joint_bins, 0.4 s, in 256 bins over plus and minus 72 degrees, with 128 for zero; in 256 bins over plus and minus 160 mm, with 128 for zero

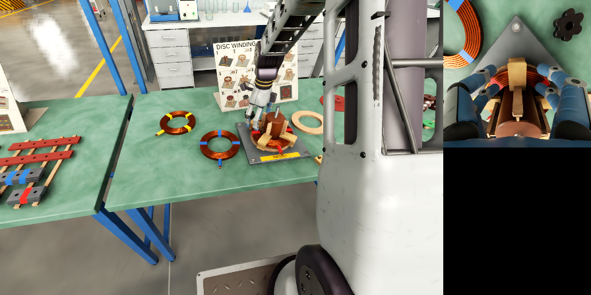R joints 7 34 100 0 46 39, 848 -66 922, 0 0 -100, 70 -71 0, 64, tips 18 -40 147, 18 40 146, -18 40 146, -18 -40 146. Torso joints 402. Base. Camera 294 176 1374, 68 -12 -72, -17 -99 0

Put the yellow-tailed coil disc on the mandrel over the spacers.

115 132 113 128 139 122 175 128 118 128 128 140 128 128 140 128 128 116 128 128 128 128 128
